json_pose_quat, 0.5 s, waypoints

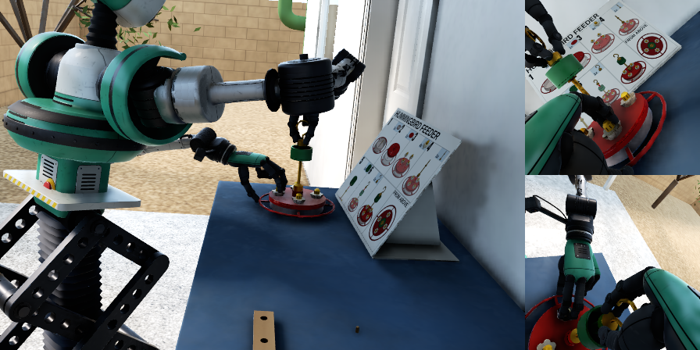R 476 -241 191, -2 2 -100, 9 100 2, 16, tips 15 32 124, 24 60 125, 6 65 126, -10 40 62, -21 40 56. L 429 -179 38, 25 -45 -86, -42 75 -51, 58, tips 16 -14 124, 24 -85 125, 7 -88 125, -10 -43 56, -22 -42 51. Base. Camera -546 -1076 463, 70 66 -27, 70 -71 7
{"right": {"position": [0.476, -0.241, 0.191], "rotation": [0.009, -0.044, -0.999, -0.010], "gripper": 0.016, "thumb": [0.015, 0.032, 0.124], "index": [0.024, 0.060, 0.125], "middle": [0.006, 0.065, 0.126], "ring": [-0.010, 0.040, 0.062], "little": [-0.021, 0.040, 0.056]}, "left": {"position": [0.429, -0.179, 0.038], "rotation": [0.068, -0.241, 0.933, -0.257], "gripper": 0.058, "thumb": [0.016, -0.014, 0.124], "index": [0.024, -0.085, 0.125], "middle": [0.007, -0.088, 0.125], "ring": [-0.010, -0.043, 0.056], "little": [-0.022, -0.042, 0.051]}, "base": [0.000, 0.000, 0.000]}

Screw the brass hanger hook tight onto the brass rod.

{"right": {"position": [0.478, -0.241, 0.191], "rotation": [-0.002, -0.526, -0.850, -0.011], "gripper": 0.000, "thumb": [0.017, 0.049, 0.118], "index": [0.022, 0.052, 0.122], "middle": [0.006, 0.053, 0.121], "ring": [-0.010, 0.041, 0.057], "little": [-0.021, 0.040, 0.053]}, "left": {"position": [0.429, -0.178, 0.031], "rotation": [0.068, -0.242, 0.933, -0.257], "gripper": 0.043, "thumb": [0.017, -0.029, 0.123], "index": [0.021, -0.071, 0.124], "middle": [0.009, -0.073, 0.124], "little": [-0.021, -0.041, 0.051]}}
